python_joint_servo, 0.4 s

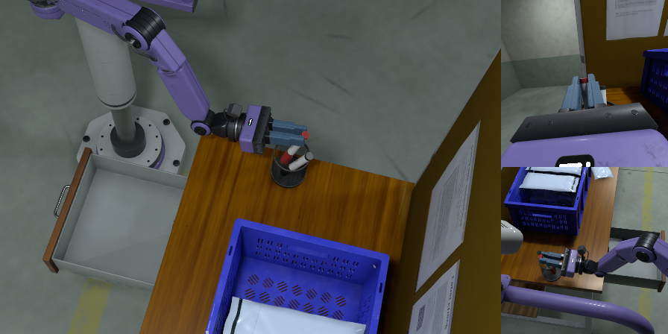R joints 17 -86 70 84 157 76 5, 278 568 999, -2 99 16, 100 0 9, 15. Camera 1016 583 2430, -41 -6 -91, -24 97 4
arm.servo_j([0.297, -1.496, 1.221, 1.472, 2.743, 1.319, 0.083])
arm.gripper.move(0.015)

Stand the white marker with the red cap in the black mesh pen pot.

arm.servo_j([0.287, -1.480, 1.280, 1.450, 2.740, 1.354, 0.072])
arm.gripper.move(0.029)
